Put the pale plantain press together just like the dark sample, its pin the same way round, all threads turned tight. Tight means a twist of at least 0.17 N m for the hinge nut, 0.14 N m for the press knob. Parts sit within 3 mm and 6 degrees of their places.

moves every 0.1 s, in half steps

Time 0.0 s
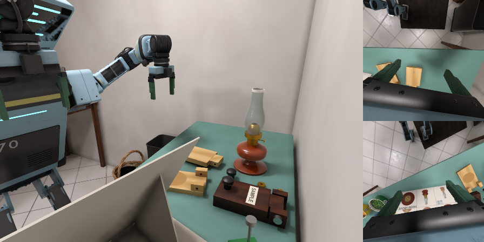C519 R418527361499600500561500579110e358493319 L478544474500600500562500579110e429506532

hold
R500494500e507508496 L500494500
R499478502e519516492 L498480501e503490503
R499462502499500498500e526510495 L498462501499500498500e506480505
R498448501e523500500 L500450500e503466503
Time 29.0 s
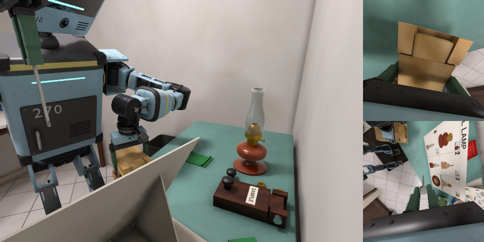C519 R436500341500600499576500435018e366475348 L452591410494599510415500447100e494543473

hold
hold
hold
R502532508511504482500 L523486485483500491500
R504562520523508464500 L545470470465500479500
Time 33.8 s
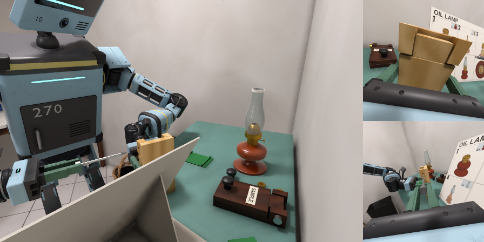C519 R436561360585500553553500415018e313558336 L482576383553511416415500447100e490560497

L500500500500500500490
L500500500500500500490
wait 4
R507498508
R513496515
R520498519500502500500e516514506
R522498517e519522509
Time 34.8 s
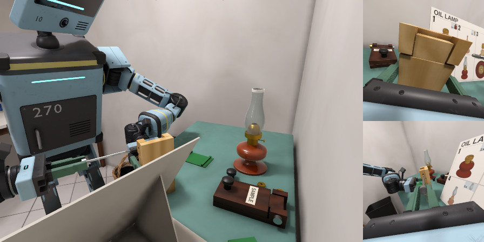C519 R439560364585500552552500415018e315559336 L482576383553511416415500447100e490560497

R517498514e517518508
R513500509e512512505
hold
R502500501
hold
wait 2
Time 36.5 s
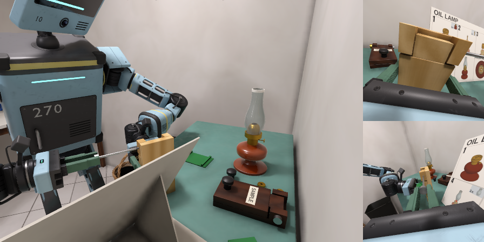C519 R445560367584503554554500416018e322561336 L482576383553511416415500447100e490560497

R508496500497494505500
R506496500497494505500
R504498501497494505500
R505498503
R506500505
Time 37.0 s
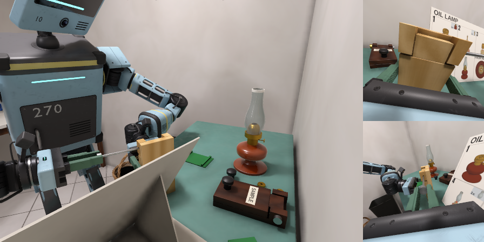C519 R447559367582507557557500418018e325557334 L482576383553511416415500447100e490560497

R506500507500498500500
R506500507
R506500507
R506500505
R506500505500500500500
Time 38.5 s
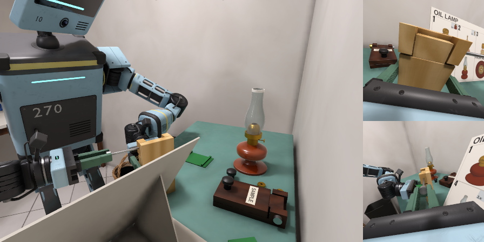C519 R452560371584503555555500416018e329561335 L482576383553511416415500447100e490560497

R506500505
R506500505
R506500505
R506500505502502499500
R506502505501504498500
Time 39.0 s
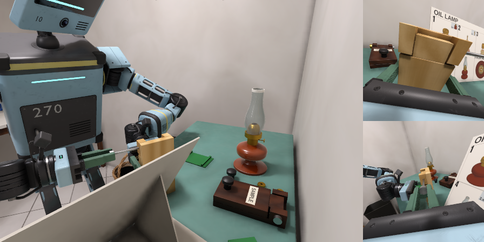C519 R453560372584503554554500416018e330561336 L482576383553511416415500447100e490560497

R504504507503506495500
R507502508
R509500508
R510500505
R510500505
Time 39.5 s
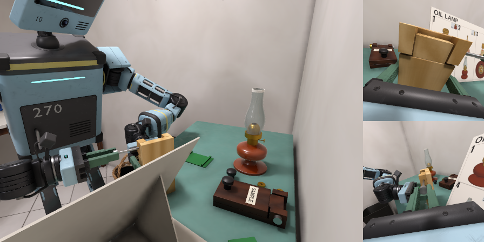C519 R455560374585501552552500415018e332563337 L482576383553511416415500447100e490560497

R510500505
R510500505
R510500505
R510500505
R510500505
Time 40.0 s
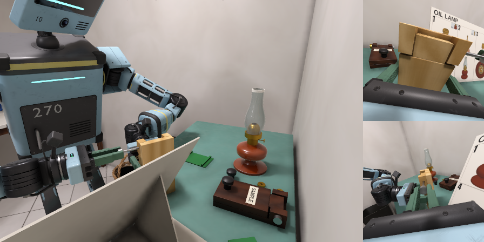C519 R458560375585501552552500415018e335563337 L482576383553511416415500447100e490560497

R510500505
R508500506
R509500508
R510500507
R510500507
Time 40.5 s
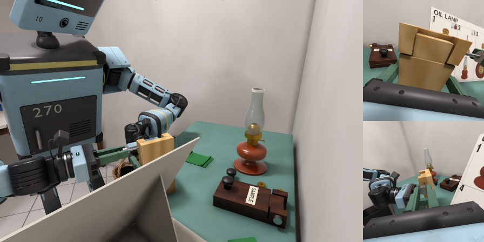C519 R461560377585501552552500415018e338563337 L482576383553511416415500447100e490560497

R510500505
R508500506
R508500506
R510500507
R510500507
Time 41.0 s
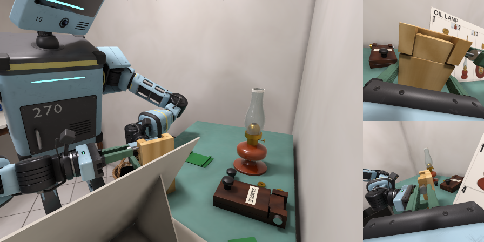C519 R463560379585501552552500415018e340563338 L482576383553511416415500447100e490560497

R510500505
R508500506
R510500507
R510498507
R510498507
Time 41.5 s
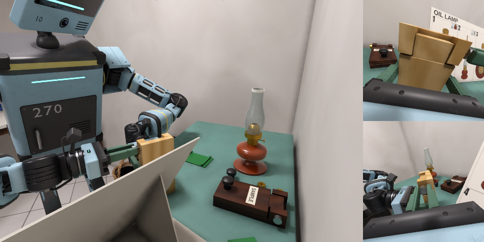C519 R466560380585501552552500415018e343563338 L482576383553511416415500447100e490560497

R508500506
R506500505
R506500505
R506500505
R506500505
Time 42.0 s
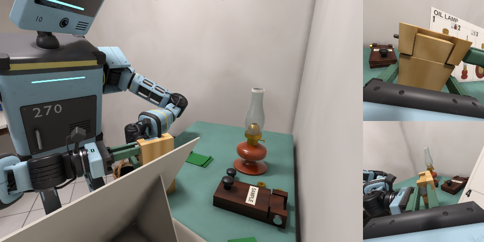C519 R468560381585501552552500415018e345563339 L482576383553511416415500447100e490560497

R506500505
R500500500 L500500500
hold
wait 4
R501500502487500491500 L500500500500500500510
R501498502472500481500
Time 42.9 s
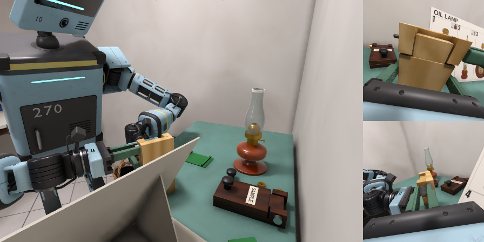C519 R468560381585501552552495415018e345563339 L482576383553511416415500447108e490560497

R501500502459500475500
R500500500449500469500
R500500500446500466500
R500498500446500466500 L499500502
R500498500446500466500 L491498517
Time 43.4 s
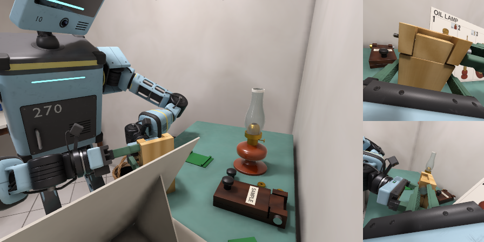C519 R468560381585500552544445429018e345569343 L482576383553511416415500447110e490560497

R501500502446500466500e501514510 L479496533
R501498502446502466500 L469494551
R500498500446502466500 L470496561501498504460
R500498500446500466500 L504508563512484519460
R500498500446500466500 L549522559521470536460
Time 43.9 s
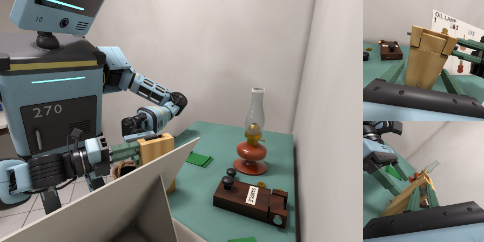C519 R468561382585500552519407468018e345573346 L477576396556517419418497443085e490560506

R500498500446500466500 L588530537524464539469
R500498500448500465500 L610532513524464539500
R500498500448500465500 L620528498521464536500e519464478
R500500500446500466500 L622524491519466530500
R499498502446500466500 L621520485518468526500
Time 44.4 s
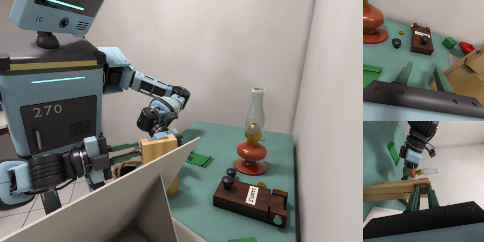C519 R468561381585501552489402519018e346577350 L506584400566552446444487418054e494551504

R501498502448500463500e501510510 L616518484516470525500
R501496502446500464500 L616516484514472521500
R500498500446500466500 L616514484514474519500
R498498501448500465500 L616512484513474515500
R498500501451500467500 L612512484512476513500
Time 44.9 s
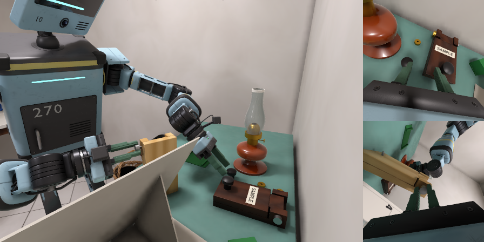C519 R468561382585500553462432562018e346579353 L538589396565571472470490405054e495547489

R500498500454500470500 L598512486510478512500
R500498500459500475500 L586510489509480508500
R500500500464500477500 L579510491508484506500
R500500500469500478500 L562508492506486507500
R500500500472500481500 L546508495506488505500
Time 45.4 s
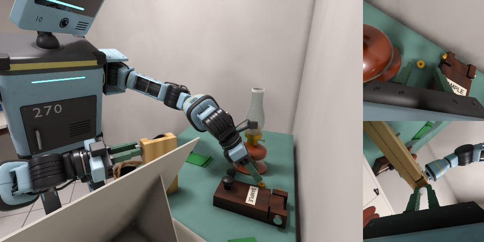C519 R468561381585500553450470581018e347581355 L560593394561579489488496401054e492543468

R498500501472500483500 L539508497507488502500
R498498501469500480500 L533510499507490502500
R500498500459500475500 L518504497
R500500500451500469500e501500502 L506502498502498499500
R501500502446500466500
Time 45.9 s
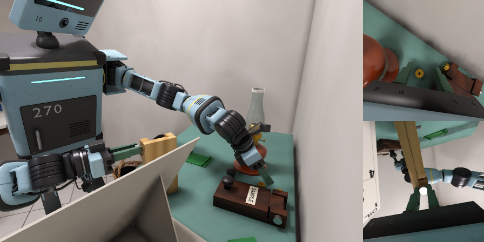C519 R468561381585500553447511584018e347582356 L567595393559581497495500400054e486539455

R500500500446502466500 L500500500
R500500500446500466500
R500498500444500466500
R500498500447500468500
R500498500447500468500
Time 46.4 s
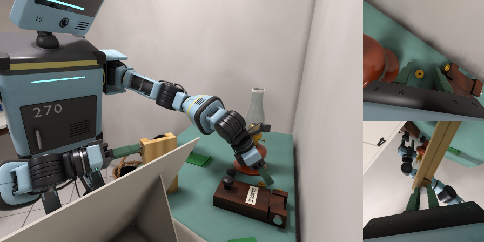C519 R468561381585501553459565564018e348583358 L567595393559581497495500400054e486539454

R500498500446502466500
R500498500446502464500
R500498500446500466500e500500500
R500498500446500466500
R500498500446500466500
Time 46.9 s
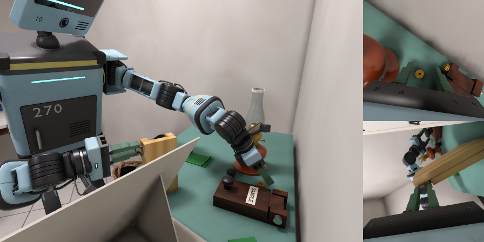C519 R468561381585501553486597521018e348584359 L567595393559581497495500400054e486539454

R500498500449500467500
R500498500456500471500
R500498500467500479500
R501498502482500489500
hold
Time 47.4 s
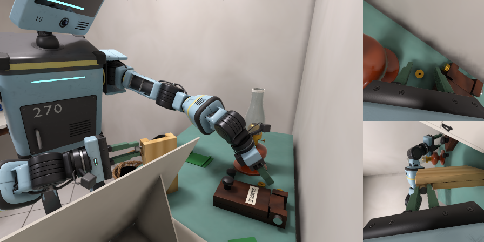C519 R468561381585502553507599486018e349584360 L567595393559581497495500400054e486539454

R498498501501500498500
hold
hold
L495506504500500500489
L491514505
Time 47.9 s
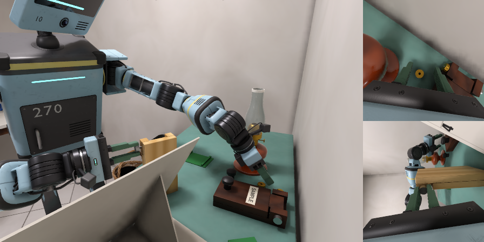C519 R468561381585501553508599486018e349584360 L566595393559581497495500400047e486539455

R501498502 L490520507
L492516507
L495512504
L498504501
hold
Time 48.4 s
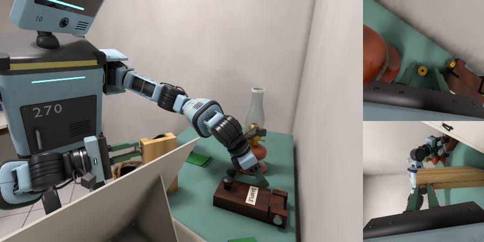C519 R468561381585501553508599486018e349584360 L565599395559581497495500400043e487542458

hold
L500502500
L500506500
L500508500500502500500
L500508500
L500506500
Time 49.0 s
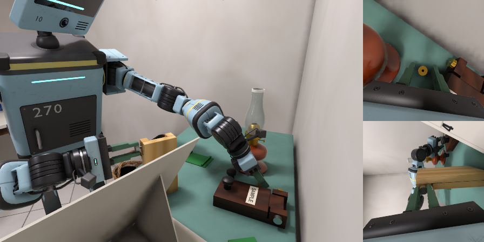C519 R468561381585501553508599486018e349584360 L565600395559581497494500400043e487543458

L500506500
L500504500
L500504500
L500506500
L500506500
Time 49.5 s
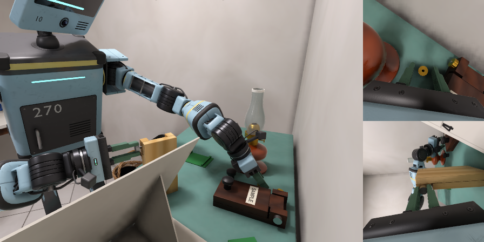C519 R468561381585501553508599486018e349584360 L565602395559581497494500400043e486543457

L500506500
L500504500
L501506502
L501506502
L500506500
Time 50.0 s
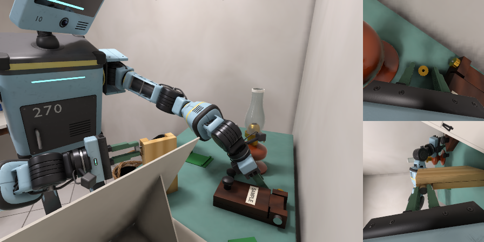C519 R468561381585501553508599486018e349584360 L565603395559581497494500400043e486544457

R500500500500500500500 L500500500
hold
hold
hold
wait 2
L500500500498500501511
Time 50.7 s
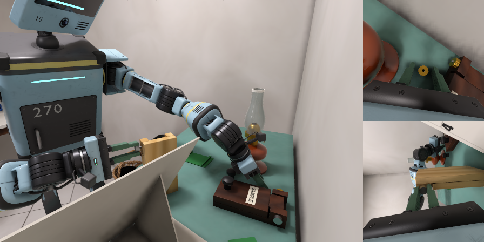C519 R468561381585501553507599486018e349584360 L565603395559581497494500400043e486544457

L500498500498500501460
L501498502500500500460
L500498500500500500460
L500500500500500500468
L500500500
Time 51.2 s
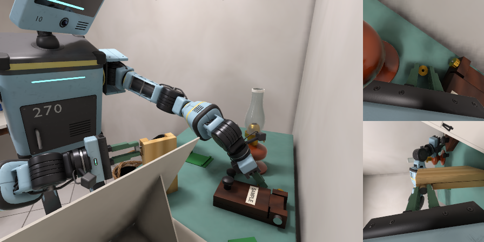C519 R468561381585501553508599486018e349584360 L565602395559581496494499400023e486544457

hold
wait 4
L500482500
L495464497498500501500
L477446484483504513500
L452440470468508526500
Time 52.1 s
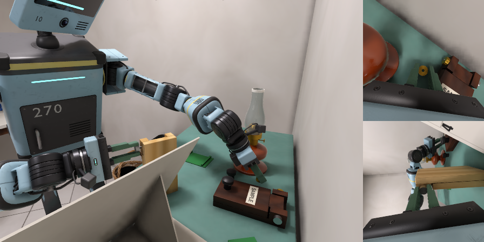C519 R468561381585501553508599486018e349584360 L561594392554584488493491401023e489542462

L420436461454510536500
L391442457448512544500
L375442466446514551500
L371442480446514558500
L368444499447516561500
